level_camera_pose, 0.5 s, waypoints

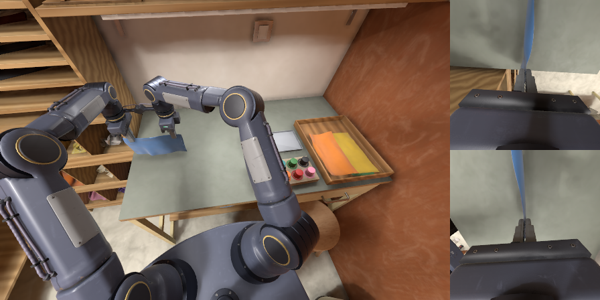R -224 541 491, -1 100 0, -11 0 99, 2. L -402 541 469, 0 100 0, 12 0 -99, 2. Base. Camera 674, 0 80 60, 100 0 0
R444635373499600500489500599002 L400635367500600500512500401002 B500500500

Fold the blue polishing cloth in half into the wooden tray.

R451623363499600500489500599000 L407623360500600500511500401000
